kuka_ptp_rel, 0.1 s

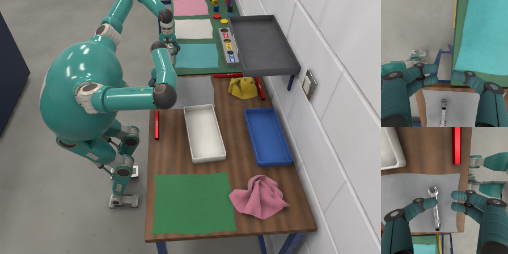R joints 127 54 -72 125 109 -90 -80, 359 -49 85, 0 -1 -100, -100 1 0, 23, tips 0 -21 130, 12 19 131, -12 19 130. L joints 147 97 -111 130 -72 81 56, 391 282 68, 0 1 -100, 100 -2 0, 22, tips 0 20 130, 12 -19 131, -12 -19 131. Torso joints 367. Base. Camera 430 -1172 1045, 4 68 -74, 100 -6 -1

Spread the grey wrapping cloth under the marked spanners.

R: PTP_REL {A1 0.09, A2 -0.09, A3 0.01, A4 0.07, A5 0.04, A6 -0.01, A7 0.18}
L: PTP_REL {A1 0.05, A2 0.19, A3 0.02, A4 0.14, A5 -0.03, A6 0.05, A7 -0.01}
SET_base({forward -6.7, left 11.8, turn_left -0.10})
